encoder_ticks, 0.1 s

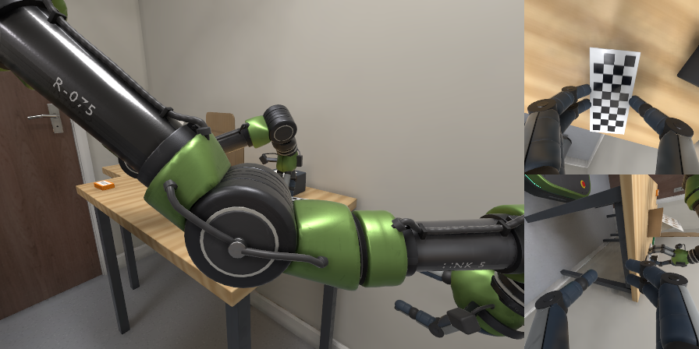R joints 39 40 54 17 -108 -128, 552 -448 27, -3 88 -47, -1 47 88, 39, tips 0 -29 145, 12 28 147, -12 27 146. L joints -33 37 72 -35 -88 -123, 643 -68 48, 0 0 -100, 87 49 0, 52, tips 0 33 144, 12 -36 146, -12 -36 146. Torso joints 491. Base. Camera 163 -599 325, 57 78 -28, 81 -59 0
2496,2502,2664,2245,818,596,39,0,-29,145,12,28,147,-12,27,146,1674,2469,2870,1653,1049,646,52,0,33,144,12,-36,146,-12,-36,146,491,0,0,2048

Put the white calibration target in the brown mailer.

2496,2503,2663,2245,819,595,39,0,-29,145,12,28,147,-12,28,146,1674,2475,2875,1653,1039,638,37,0,10,138,12,-14,141,-12,-13,141,491,0,0,2048
